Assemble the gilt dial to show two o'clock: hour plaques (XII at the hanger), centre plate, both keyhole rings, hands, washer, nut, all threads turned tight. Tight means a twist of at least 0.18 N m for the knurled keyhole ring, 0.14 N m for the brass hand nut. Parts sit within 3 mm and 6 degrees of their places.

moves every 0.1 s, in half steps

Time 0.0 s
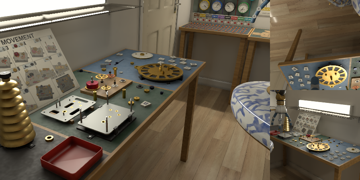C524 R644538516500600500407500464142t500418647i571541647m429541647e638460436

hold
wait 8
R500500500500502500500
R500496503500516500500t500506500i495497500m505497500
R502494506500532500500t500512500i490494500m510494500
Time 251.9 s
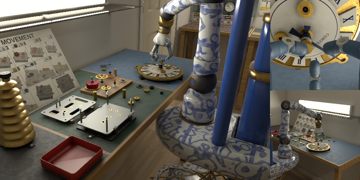C524 R530598564488599504405487527028t500479631i519511633m481511632e568509491

R482508488t500490506
R480510497t500491506
R482512506
R485512513
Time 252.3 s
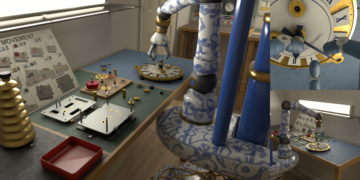C524 R527597564489599504405488527031t500474633i519511633m481511632e567509492

R491514519t500497505
R501514522
R507512520t500497505
R515512514t500497505
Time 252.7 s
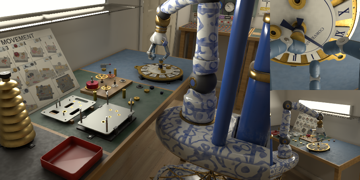C524 R527598567489599504405488528029t500477633i519511633m481511632e566509495

R519512509
R520512500
R517510493
R512510486t500491506
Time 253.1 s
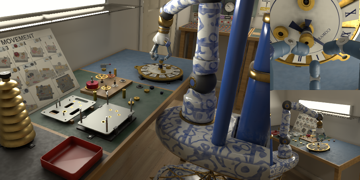C524 R530598567488599504405487527026t500482632i519511633m481511632e567509493

R506510481t500489506
R498510480
R489510481t500488506
R483510487
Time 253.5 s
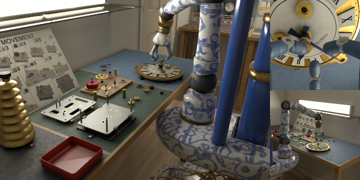C524 R529598564488599504405487527028t500478632i519511633m481511632e568509491

R481510494
R481512501
R484512509
R489514515
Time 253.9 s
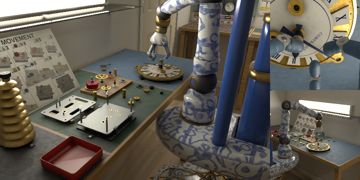C524 R526597564489599504405488527032t500473633i519511633m481511632e567509492

R495514521t500498504
R505514521t500498504
R513514518t500498504
R517512510
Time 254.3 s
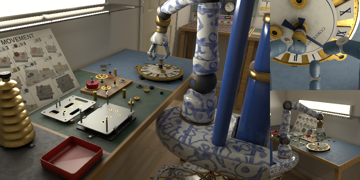C524 R527598567489599504405488528029t500477633i519511633m481511632e566509495

R518512504t500496505
R518510497
R516510488
R510510483t500491506
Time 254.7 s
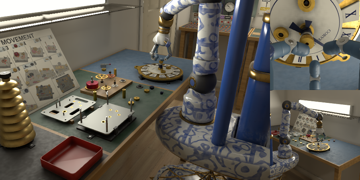C524 R530598566488599504405487527025t500482631i519511633m481511632e567509493

R502508479t500489506
R493510480t500488506
R487510485t500488506
R481510491
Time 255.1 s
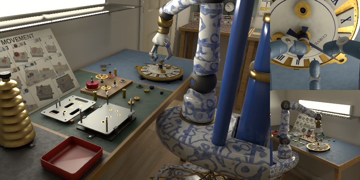C524 R529598564488599504405487527028t500478632i519511633m481511632e568509491

R482510498t500490506
R484512504
R487514512t500495505
R491514519
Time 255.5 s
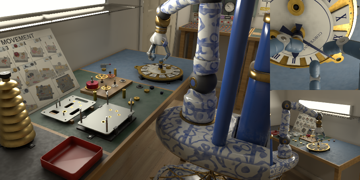C524 R526597565489599504405488527032t500473633i519511633m481511632e566509493

R499514523t500499504
R510514520t500499504
R515514514
R517512507t500497504
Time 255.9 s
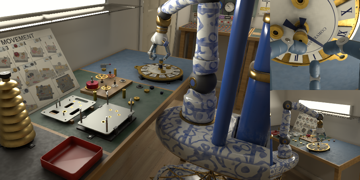C524 R528598568488599504405488528028t500478632i519511633m481511632e566509495

R519512499t500496504
R517510493
R512508486t500492505
R505508479
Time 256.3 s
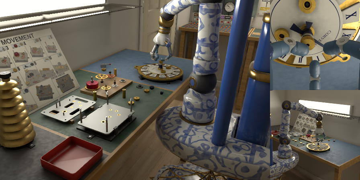C524 R531598566488599504405487527026t500481631i519511633m481511632e567509492

R498508480t500490505
R488510484
R485510489t500491505
R482510496
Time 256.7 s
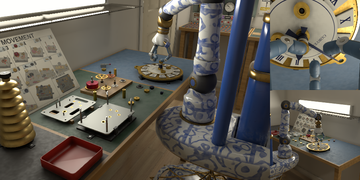C524 R528598564488599504405488527029t500477632i519511633m481511632e568509491

R481510504t500493505
R484512512
R488512518
R498512521t500498504
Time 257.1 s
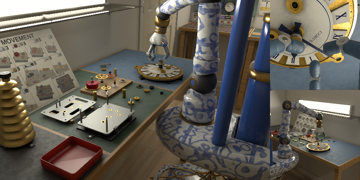C524 R526598566489599504405488527030t500475632i519511633m481511632e566509494

R507512520t500498504
R513512515t500498504
R517512510t500498504
R518510502
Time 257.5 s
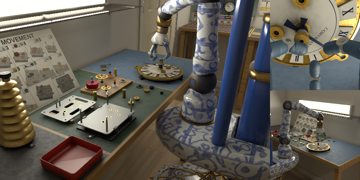C524 R528598568488599504405488528027t500479632i519511633m481511632e566509495

R519510496t500495505
Rt500493505
Rt500491506
R504508499t500490506
Rt500489506
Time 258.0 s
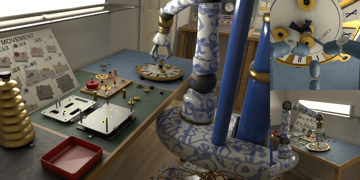C524 R530598567488599504405487527025t500482631i519511633m481511632e567509494

R505508496t500488506
R506508491t500487506
R506508484t500487506
R500510480t500488506
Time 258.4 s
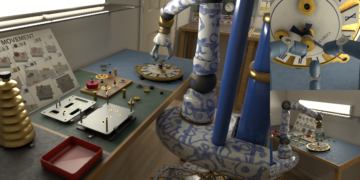C524 R530598565488599504405487527028t500478631i519511633m481511632e567509492

R494510482
R486510488
R483510493t500490506
R480510500t500492506
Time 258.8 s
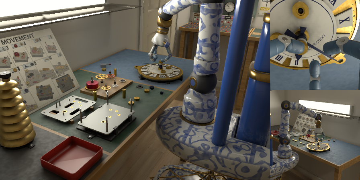C524 R528598563489599504405488527031t500473632i519511633m481511632e567509491

R481512508
R487514517t500497505
R494514522t500500504
R504514522t500500504
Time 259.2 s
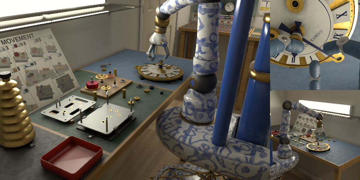C524 R526598566489599504405488528031t500473633i519511633m481511632e566509494

R511514519t500500504
R517512513t500499504
R519512506
R518512497t500496504
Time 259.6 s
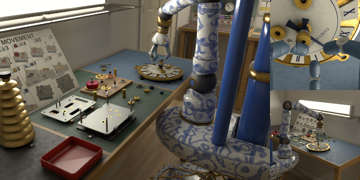C524 R529598568488599504405488528026t500481632i519511633m481511632e566509494

R516510491t500493504
R511508485t500491505
R505508479t500489506
R496508481t500489506
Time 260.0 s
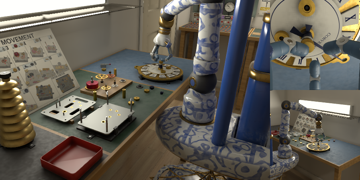C524 R530599565488599504405487527026t500480631i519511633m481511632e567509492

R488508484t500489506
R483504490
R484502494499500498500
R513502501496500491500
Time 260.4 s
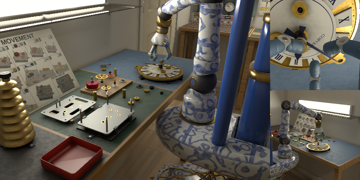C524 R528598564490599504404489527031t500474634i519511633m481511632e567509491

R540506504494500485500
R535516504497500485500t500497502
R513522501496500488500t500502499
R500514500t500506497
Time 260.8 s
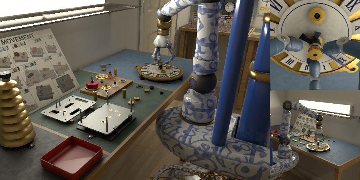C524 R534601564500600500404500527032t500473635i519511633m481511632e566509494

Rt500506497
hold
hold
Rt500505499i496498500m504498500
hold
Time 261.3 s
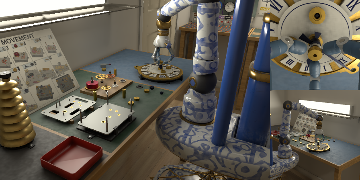C524 R534601564500600500404500527027t500479633i519511633m481511632e566509495

Rt500504500i496498500m504498500
Rt500503500i496497500m504498500
Rt500499500i499500500m504498500
Rt500502499i496498498m503498498
Rt500508494i488493491m511494491
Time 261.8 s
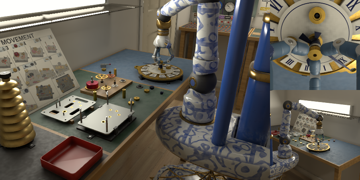C524 R534601564500600500404500527019t500482633i515509633m486508633e566509495

R502502499t500512493i484491488m514492488
R502500499502512499500t500510494i486491489
R500500500500536500500m514492490
R500500500500550500500t500510493i484490487m515491488
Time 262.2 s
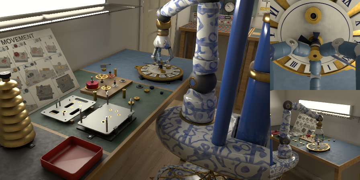C524 R534601564500600500408500539016t500484631i514507632m487509631e566509495

R500500500500554500500t500510494i485492489m513491490
R502498499500554500500t500509494i485493490m511491491
R500498500500554500500
R500500500501554502500t500510494i484493489m512490490
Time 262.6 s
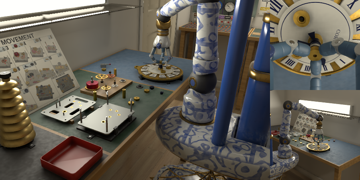C524 R534601564501600500436500577016t500484631i515507632m488509631e565509495

R500500500501554502500t500511493i483493488m513489489
R500498500500554500500i482492487m514489488
R500498500500554500500
R500500500501554502500m514488488
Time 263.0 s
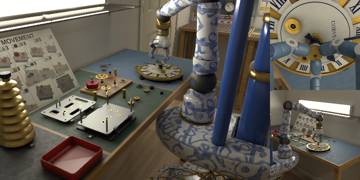C524 R534601564501600500472500596016t500484631i515507632m488509631e565509495

R500498500501554502500t500512492i481492486m515488487
R500498500498554501500t500513491i480492485m515487486
R499498498498556501500i479492484m516486485
R499498498501554502500
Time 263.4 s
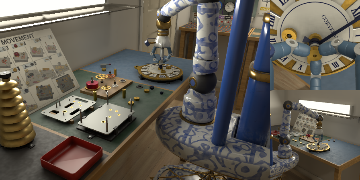C524 R534601564501600500514500599015t500484631i514506632m488509631e565509495

R500498500501554502500
R500498500500546500500
R499498498500532500500
R497498500500522500500
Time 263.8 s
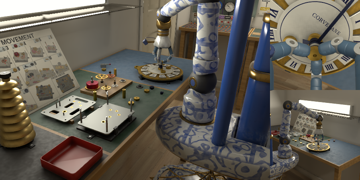C524 R534601564501600500542499591016t500484631i515505632m488510631e566509495

R500500500500492500500i478494484m515484485
hold
hold
hold
hold
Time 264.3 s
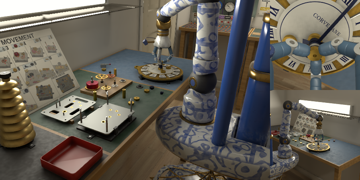C524 R534601564501600500537499593015t500484631i515506632m488509631e565509495

R500500500500506500500
R500500500500510500500
Ri478494484m515484485
hold
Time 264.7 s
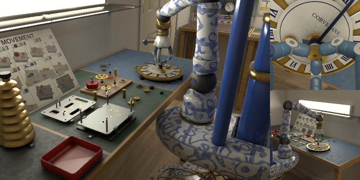C524 R534601564501600500540499591015t500484631i515506632m488509631e565509495

hold
Rt500507496i488496493m509492494
Rt500501500i499500500m501500500
Rt500499500i501500500m499500500
R500500500t500498500i500501500m498500500
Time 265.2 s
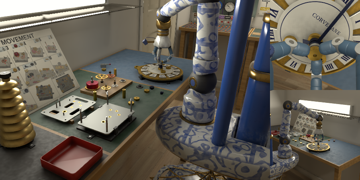C524 R534601564501600500541499591018t500483632i516506632m488510632e565509495

Rt500498499i500501499m498500499
Rt500498499i501502499m498501499
Rt500491500i507506500m491504500
Rt500487502i514511501m487506502
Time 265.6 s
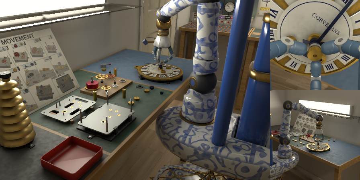C524 R534601564501600500541499591025t500478631i519509632m484511631e565509495

Rt500487505i512509504m486506505
hold
hold
hold
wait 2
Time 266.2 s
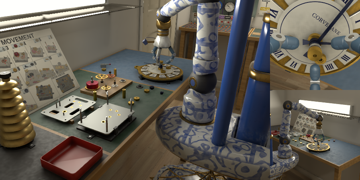C524 R534601564501600500541499591053t500465636i530517636m470517636e565509495

R500486500
R500464500
R501438494500494500500
R498414484500482500500
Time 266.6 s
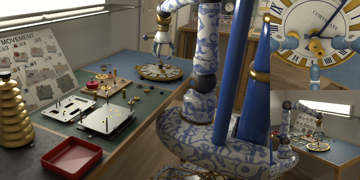C524 R534594564501600500539499592054t500465636i530517636m470517636e567509492

R495412469498466501500
R492424454498446501500
R490440441500432500500
R489462434499424498500
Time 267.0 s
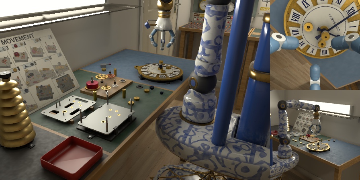C524 R533578556500600501509499600054t500465636i530517636m470517636e572509482

R491480433497420500500
R490494431497420500500
R488502435497426500500
R489506444498434501500
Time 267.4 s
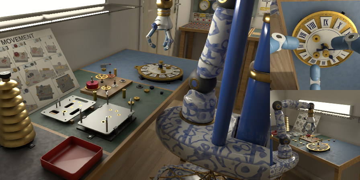C524 R530574539500600500445500584054t500465636i530517636m470517636e580511474

R494510457498448501500
R495512469500464500500
R496510484500480500500
R498504494
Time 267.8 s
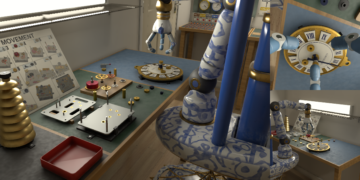C524 R529577532499600501423499564054t500465636i530517636m470517636e584512472

hold
R500500500
hold
hold
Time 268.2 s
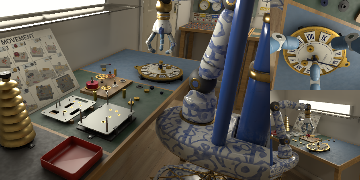C524 R529577532499600500423499564054t500465636i530517636m470517636e584512472

hold
hold
hold
hold
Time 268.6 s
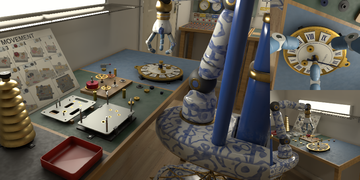C524 R529577532499600500423499564054t500465636i530517636m470517636e584512472

done
